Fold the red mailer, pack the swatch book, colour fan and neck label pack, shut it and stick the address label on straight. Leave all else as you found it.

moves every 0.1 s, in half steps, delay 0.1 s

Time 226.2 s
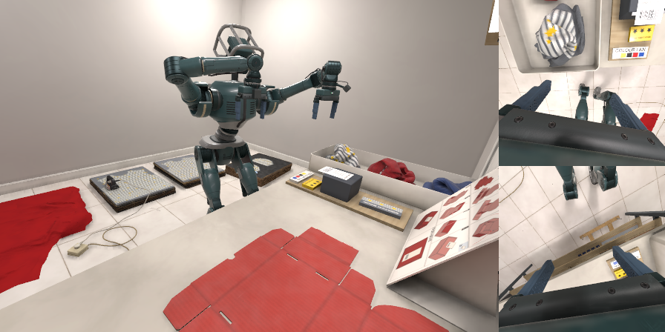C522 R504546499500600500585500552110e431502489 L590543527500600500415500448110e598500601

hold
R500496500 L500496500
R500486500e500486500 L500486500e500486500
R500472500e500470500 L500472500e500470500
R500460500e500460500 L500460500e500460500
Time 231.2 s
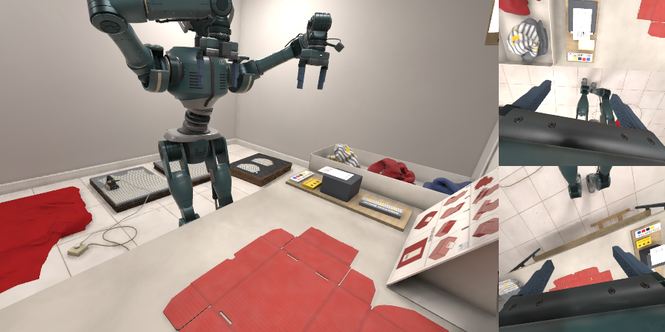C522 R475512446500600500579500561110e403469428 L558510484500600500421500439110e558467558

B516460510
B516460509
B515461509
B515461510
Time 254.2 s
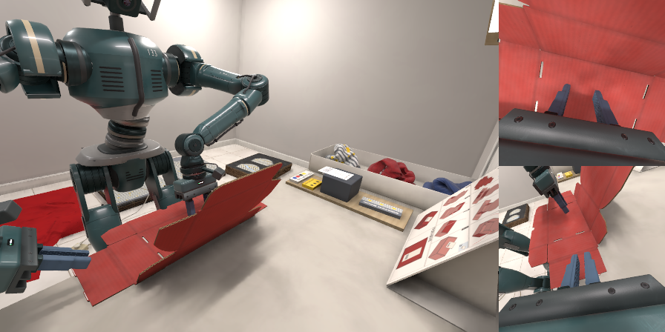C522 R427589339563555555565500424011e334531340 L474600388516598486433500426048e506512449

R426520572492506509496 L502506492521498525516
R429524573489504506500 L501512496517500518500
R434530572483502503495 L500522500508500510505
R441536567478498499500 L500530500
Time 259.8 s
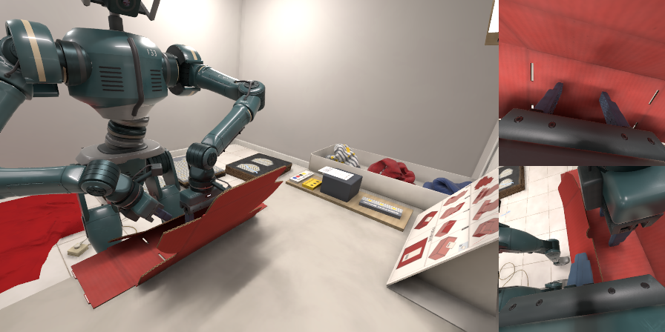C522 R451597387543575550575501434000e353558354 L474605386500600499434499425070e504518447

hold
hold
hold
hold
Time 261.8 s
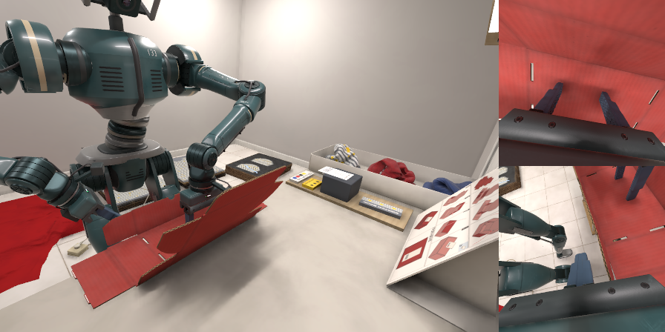C522 R418598381547576545569500428000e321540352 L474605386500600499434499425070e504518447

R484514478498520502500
hold
hold
R502500498
hold
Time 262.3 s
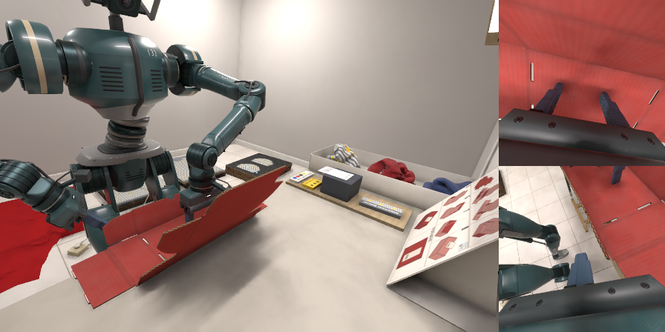C522 R415601377552576538559500420000e316533352 L474605386500600499434499425070e504517447

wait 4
R502500498
hold
hold
hold
R517498485500504500500
R535496471500510500500
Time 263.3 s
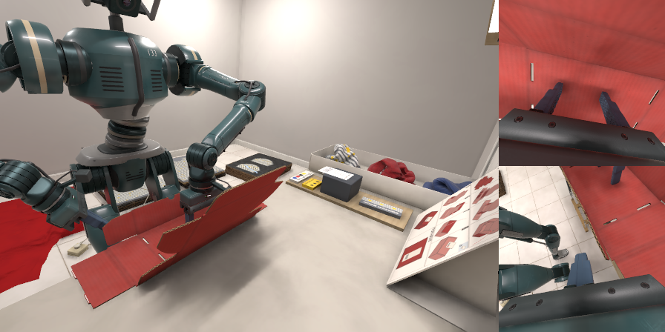C522 R415600377552577538559500420000e316534352 L474605386500600499434499425070e504517447

R542496464502510500500
R542496464502510500500
R543496468500512500500
R546496475498512500500
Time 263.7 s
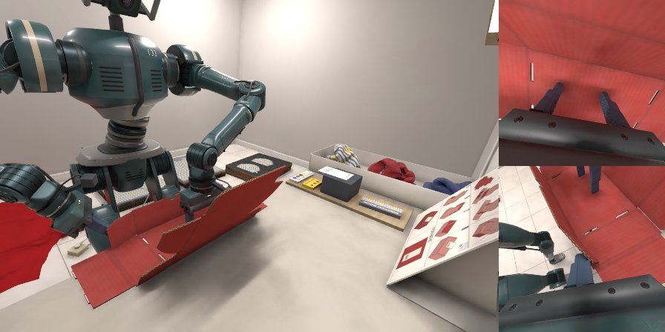C522 R425599369555576534553500415000e321539352 L474605386500600499434499425070e504517447

R549496482500512500500
R551496490500512500500
R550496506
R547496520
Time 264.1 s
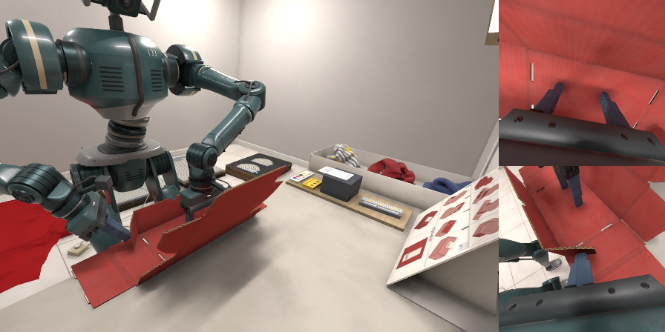C522 R435598367557576529546500411000e328546352 L474605386500600499434500425070e504517447

R540496531500496500500
R535498540500490500500
R525502546500482500500
R514506548500480500500
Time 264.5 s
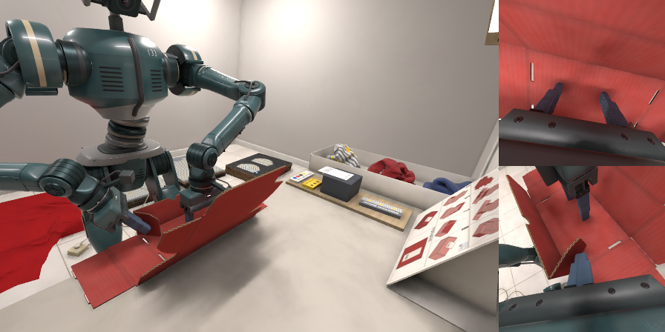C522 R443597374556577532550500414000e337553353 L474605386500600499434500425070e504517447

R506504530500486500500
R502502511
hold
hold
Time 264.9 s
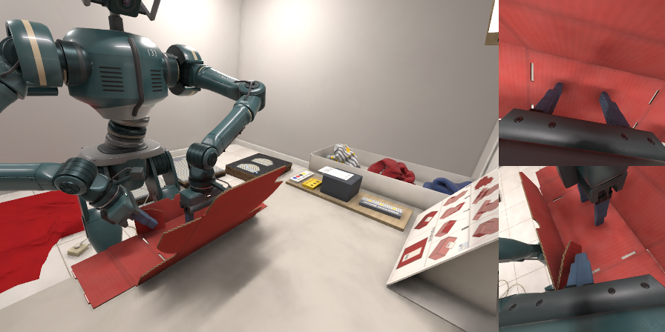C522 R444598379553577536557499418000e341555353 L474605386500600499434499425070e504517447

hold
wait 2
R491498465502512500500
R482494431500522500500
R471492416500516500500
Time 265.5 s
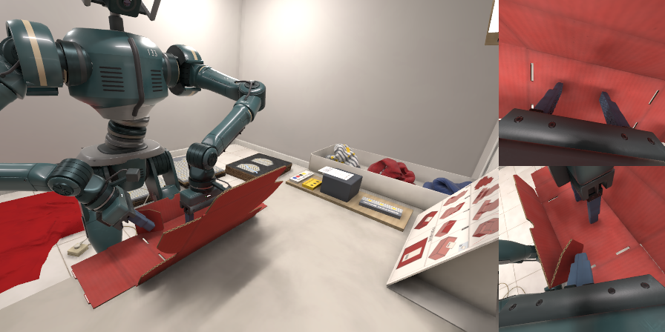C522 R443597374555577534552500415000e339554353 L474605386500600499434499425070e504517447

R467492413500502500500
R479496408500488502500
R495502407499478504500
R511506408497474504500
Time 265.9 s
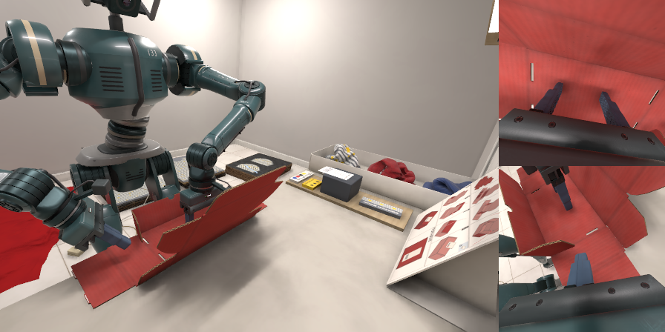C522 R438596355554577534554500416000e334546349 L474605386500600499434499425070e504518447

R526508414497476504500
R549506424500484502500
R565506434
R573508444500498500500
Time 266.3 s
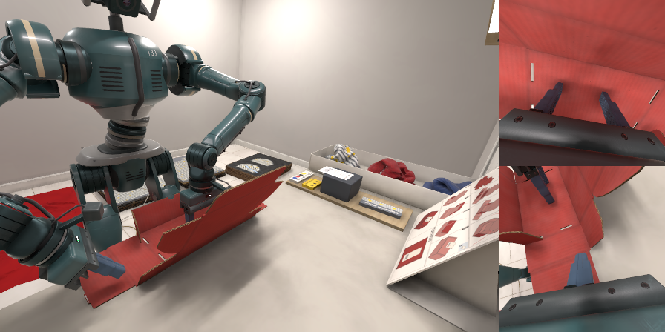C522 R443598339547578541565500424000e349547345 L474605386500600499434500425070e504517447

R576510459503498496500
R568514498506494493500
R557518532508492489500
R533514529506496493500
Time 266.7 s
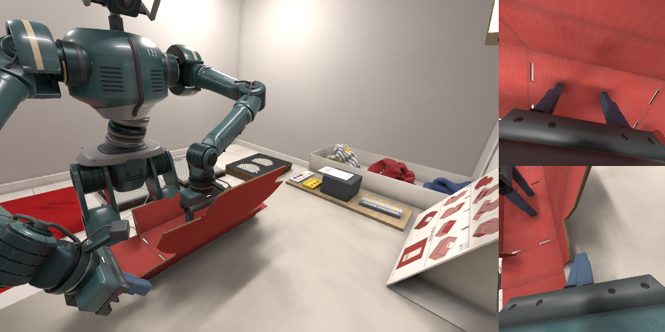C522 R461600332548575546569500427000e369548344 L474605386500600499434500425070e504517447

hold
R500502500500500500500
hold
R498502500
R485500511497500495500
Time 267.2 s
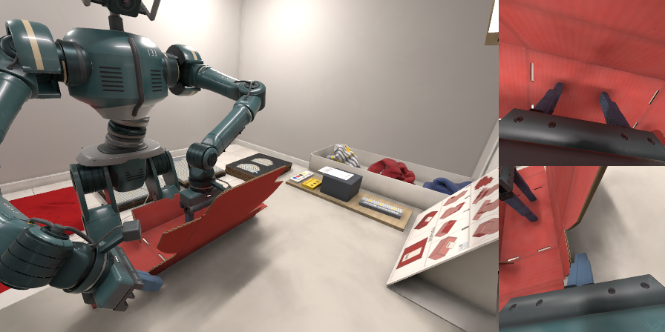C522 R463601335549573547570500428000e372550346 L474605386500600499434499425070e504517447

R470496524492500488500
R463494531491500486500
R465494531491500486500e428514513
R472492535493506486500e431514518
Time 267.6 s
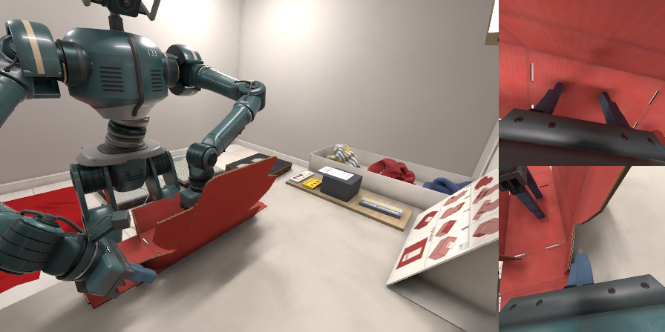C522 R458600340554572544569492428000e360552347 L474605386500600499434499425070e504517447

R479488541495512487500
R491488543498512489500
R501488543500510490500
R511490543502510492500
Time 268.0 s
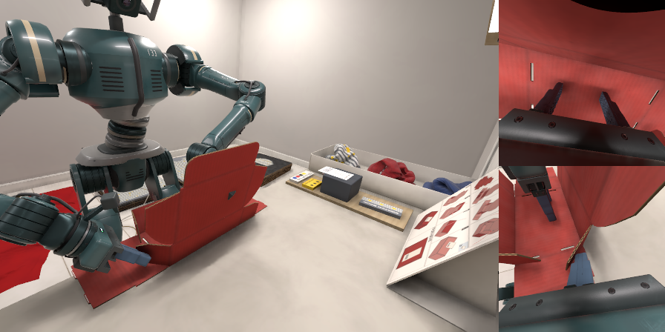C522 R453597348564568537563482424000e347554350 L474605386500600499434499425070e504518447

R518492543504510493500
R529498539503514495500
R536502534503518495500
R542506525507520497500
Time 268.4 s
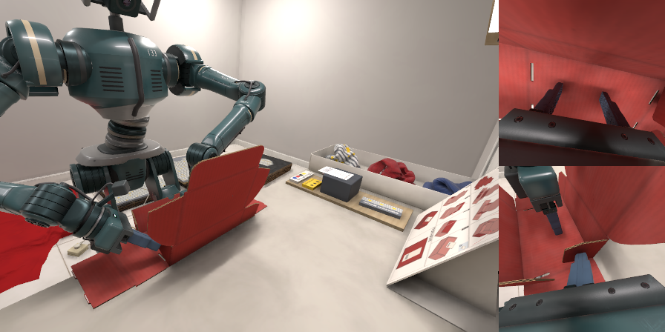C522 R457595358571563532555480419000e344556354 L474605386500600499434500425070e504518447

R541510517508518502500
R529508508506510501500
R512504502
hold
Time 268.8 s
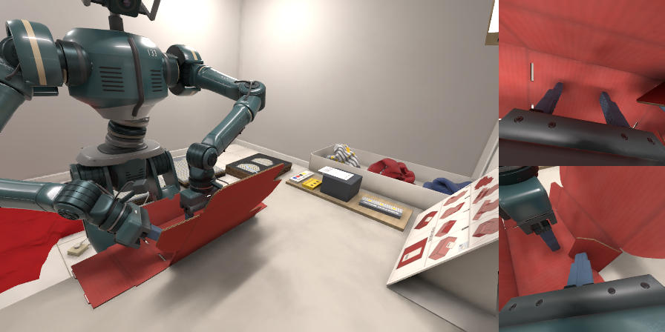C522 R464596362575561526545483412000e349561357 L474605386500600499434499425070e504517447

hold
hold
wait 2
R466496487496490501500
R428488471492482500500
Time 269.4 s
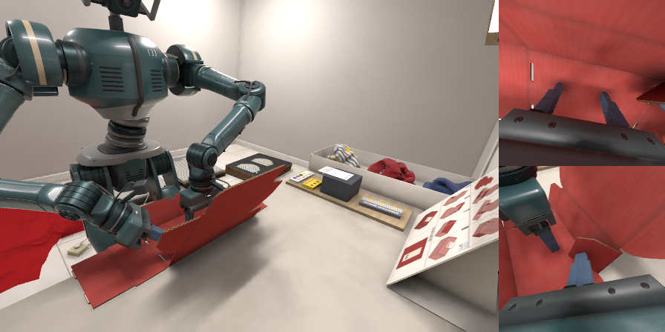C522 R465596362575561526544483412000e349561357 L474605386500600499434499425070e504518447

R410486463494486501500
R406488462497494504500
R403490465499496512500
R403492467499496522500
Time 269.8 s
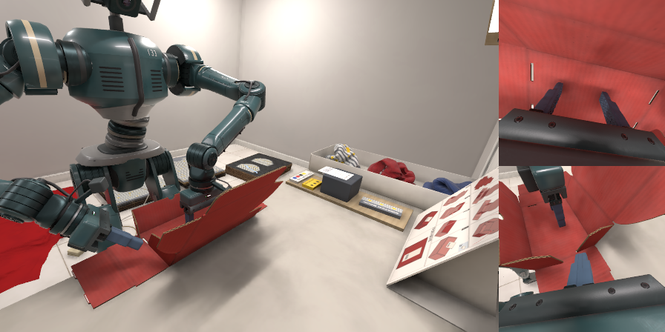C522 R444594354571564530553481417000e334551353 L474605386500600499434499425070e504518447

R402496471498496528500
R399498473497496532500
R399502473497496536500
R403512474497496534500
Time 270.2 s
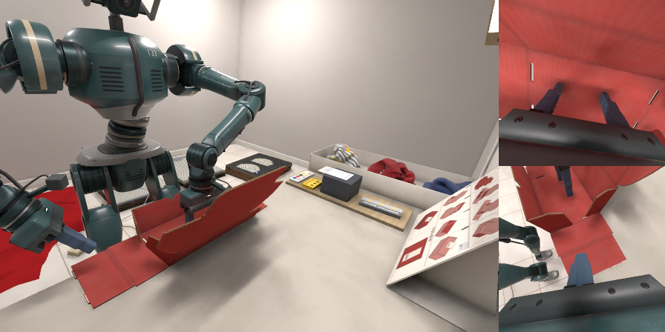C522 R421592348554579530558491419000e322536349 L474605386500600499434499425070e504518447

R426540472499498524500
R450564475501498515500
R474550486
R493518494500500502500
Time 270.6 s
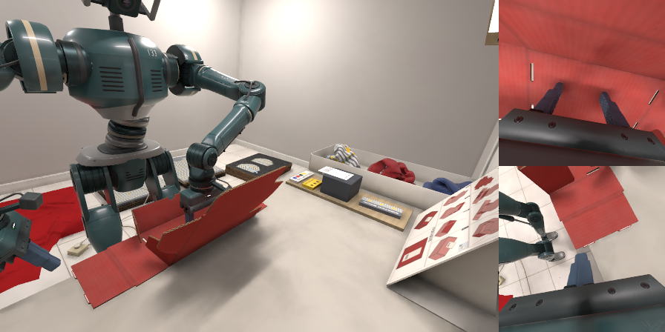C522 R407602343540586531560500420000e318529349 L474605386500600499434499425070e504518447

hold
hold
hold
R507530506494500509500
R512562511488500516500
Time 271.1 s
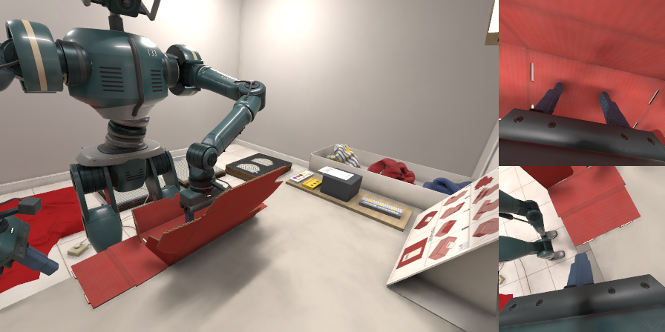C522 R406602342540586530560500420000e318529349 L474605386500600499434499425070e504518447

R516574513486500518500
R514566513488500516500
R515538517492500511500
R515504515
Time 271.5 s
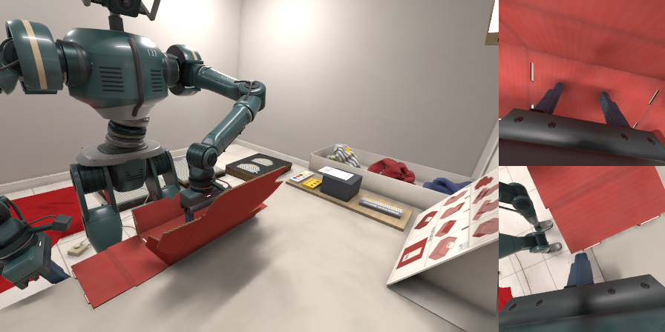C522 R409616345529593523560500420000e324540350 L474605386500600499434499425070e504517447

R513476515502500498500
R510460510505500495500
R510450510506500493500
R515446515506500491500
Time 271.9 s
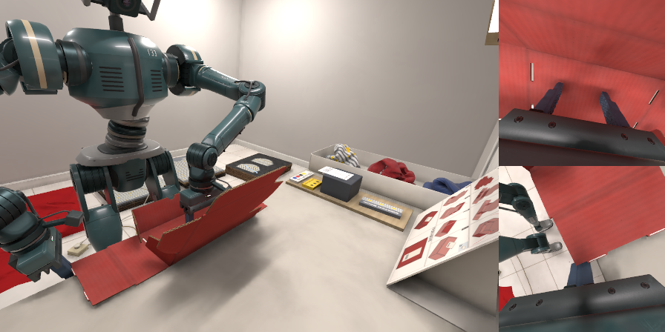C522 R411613348529593522560500420000e325540350 L474605386500600499434500425070e504518447

R520440523508500491500
R525436528508500491500
R532434533508500489500
R537436538508500489500
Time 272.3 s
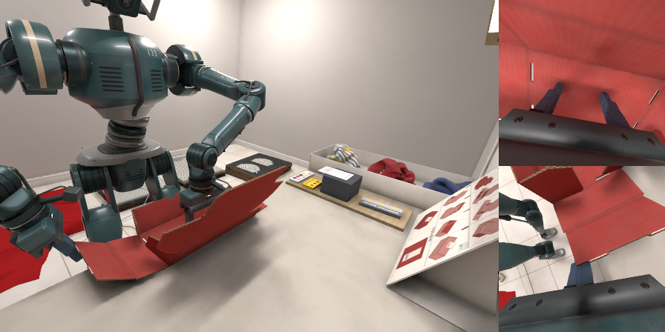C522 R415600352535590526560500420000e323536348 L474605386500600499434499425070e504518447

R540442543506500493500
R543450546
R545458548
R547468551
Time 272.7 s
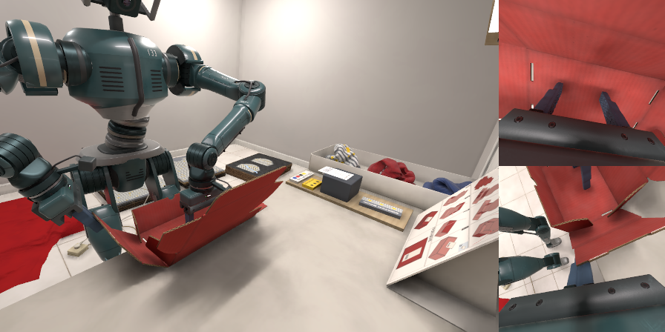C522 R423587361540587530560500420000e326537347 L474605386500600499434500425070e504518447

R548480553
R547488551
R528496530
R510498510
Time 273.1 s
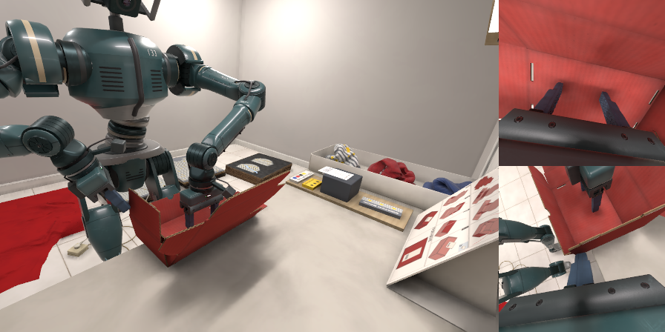C522 R433582373540587530560500420000e338545346 L474605386500600499434500425070e504518447

hold
hold
hold
R472486468e466476497
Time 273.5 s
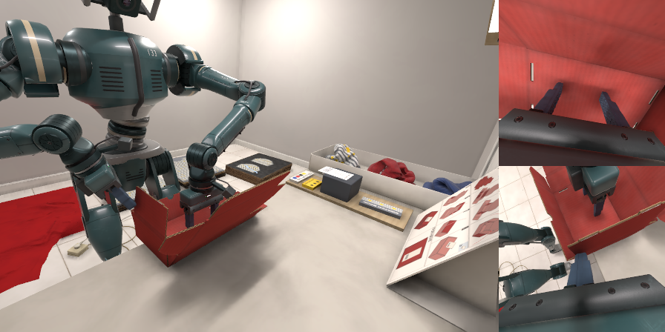C522 R434581374540587530560500420000e339546347 L474605386500600499434499425070e504517447

R446466436
R445442433
R459422453
R487408485
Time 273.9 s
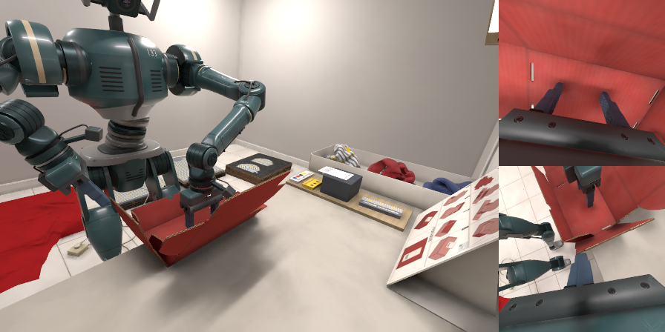C522 R424572363540587530560500420000e329536345 L474605386500600499434499425070e504518447

R512410511 L499514506
R516446513 L500500508502496502500
R511484506 L502482509501490504487
R526500514497494505500 L503466505499488506500
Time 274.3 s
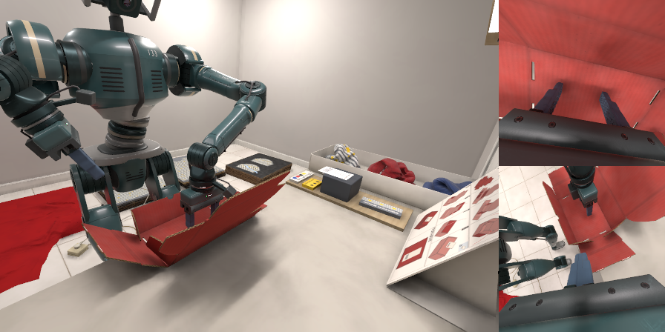C522 R425557363540587530560500420000e331531341 L474604387499600500436499423070e504517448

R548500522490490510513 L504458503499488506474
R562500527487488512500 L505460505499488506500
R561502529489488514526 L505458505499488506479
R559502529489490514500 L502458509499486506500
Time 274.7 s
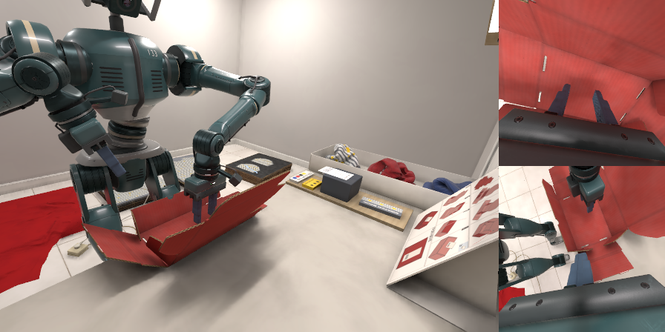C522 R436557368531591526566499425000e349537338 L475595388495600498443496418039e507514452

R559500529487490512538 L501458513499484506482
R559504529487488512500e594482499 L503458525500478510500
R560512527489488512537e586468498 L502460539499472514486
R556536524490492510500e572484507 L499466553497468514500e527482567
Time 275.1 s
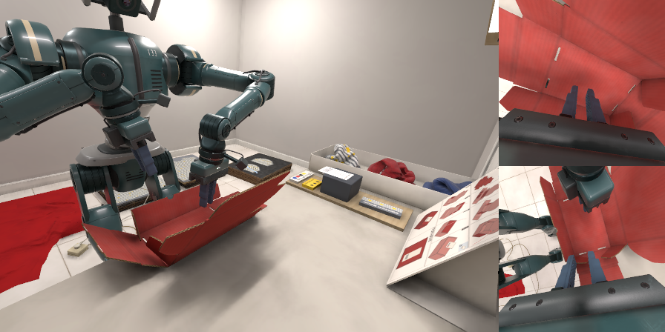C522 R449558375520596520572499431028e372537338 L476586392488599496457492410012e511509458

R551562521492494509530 L499476561497468514492e525484575
R538582514495496505500 L498482567499468516500
R525594509495498503516 L496486569499468516500
R517600506 L495488571499468516500
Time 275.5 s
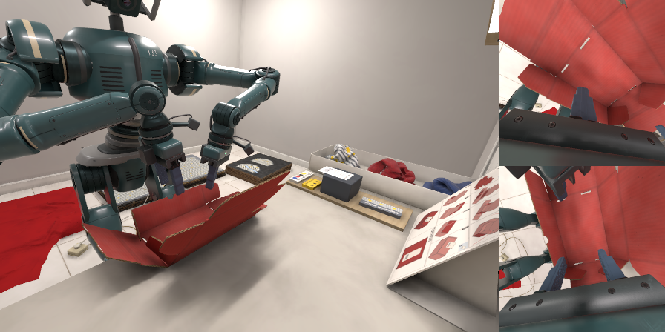C522 R458572378513598515575500434064e384537341 L476580406479597490481486403000e517506474

R518598504498500500504 L496490569497466516500
R516598503 L495494562497466516500
R516596503500500502503 L496496558499468516500
R512580502 L493500552499468516500
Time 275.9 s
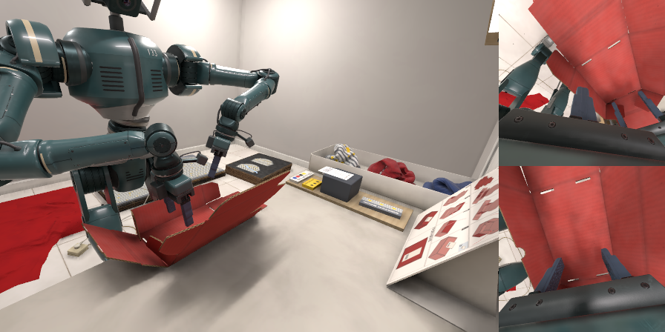C522 R462594380512598514576500434074e385544346 L475578420471594481508483402000e518507495

R506560501498500500500 L493502543497468516500
R502544500 L492506537497468516500
R500534500 L490510530499468516500
R500522498 L491512525499468514500
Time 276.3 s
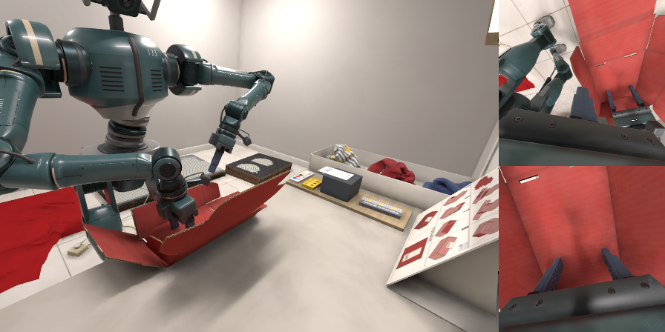C522 R463605380512598513576500435073e386549349 L473579430466590472534484407000e515508512

R498522498500500500503 L492516519499468514500
R498522500500500500503 L492518517497466516500
L490518516497466516500
L491522514499468516500
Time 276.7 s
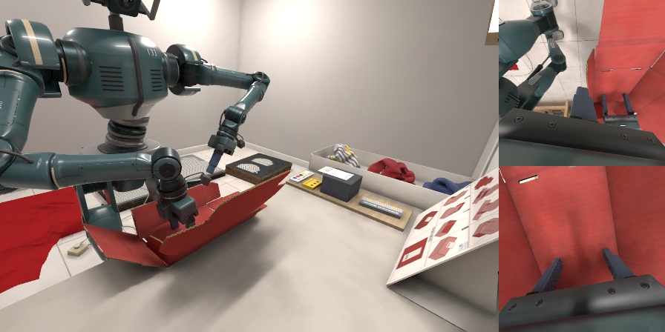C522 R464605380512598513576499435076e386549349 L471582434465585461558487420000e511510522

L494526511497468516500
L498538508497466516500
L501548506499466516500
L502558500499468514500
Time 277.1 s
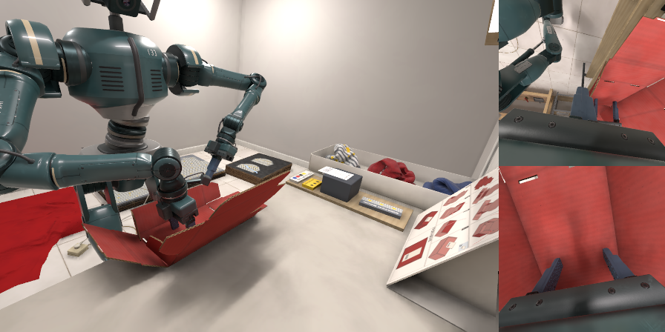C522 R464605380512598513576499435076e386549349 L469589437466580451578494437000e507512528

L502560498497470514500
L502538498498482510500e502514492
Le501504494
hold
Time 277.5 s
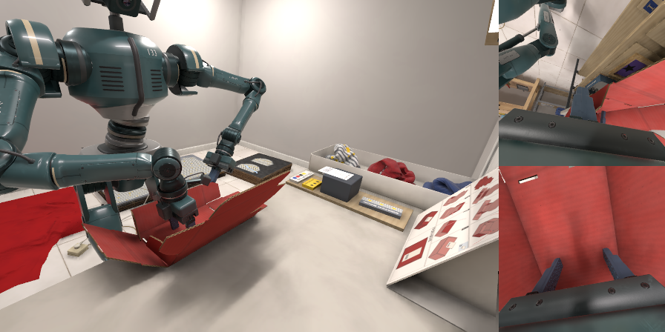C522 R464605380512598513576499435076e386549349 L469599437468576444587500451000e507516528

L500500500
hold
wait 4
L503502496
hold
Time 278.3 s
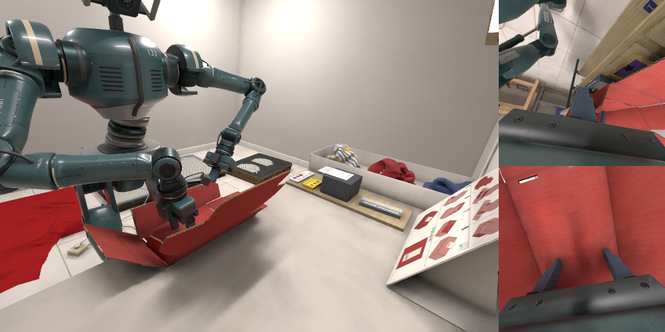C522 R464605380512598513576499435076e386549349 L469599437469577444587500451000e507516528

L502500498
hold
hold
L517498485500494500500
L535496471500490500500
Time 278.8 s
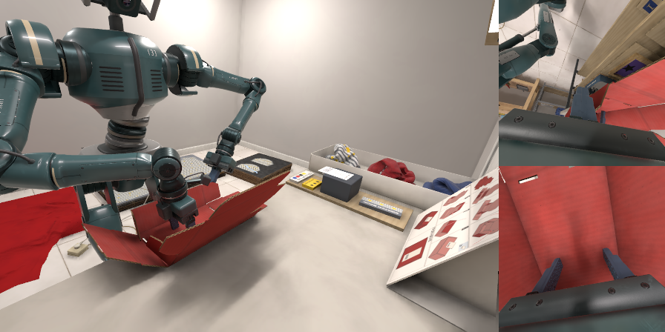C522 R464605380512598513576499435076e386549349 L470599437469577444588500452000e507516527

L540496464500488500500
L540496464500488500500
L535500460502488500500e512506472
L528498455500488500500e513508468
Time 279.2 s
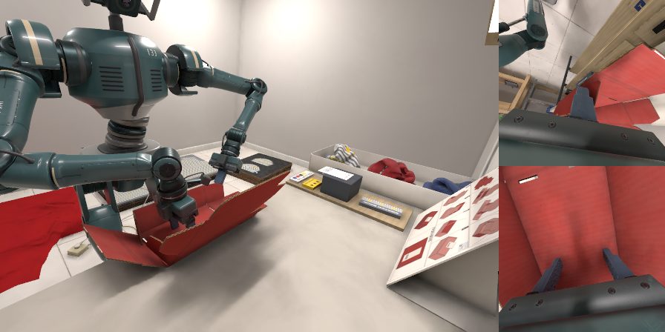C522 R464605380512598513576499435076e386549349 L478597429474576441592500460000e509517525

L520496453500488500500
L512494451500490500500
L498494451
L488494452
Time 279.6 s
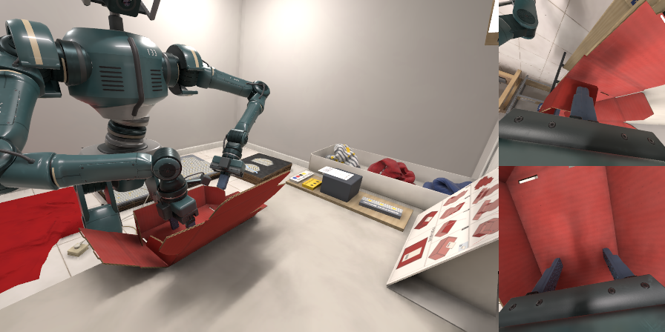C522 R464605380512598513576499435076e386549349 L481596419478577439594500467000e511520518

L474498458500506500500
L467500464500510500500
L459502473500516500500
L457506481500520500500e508504461
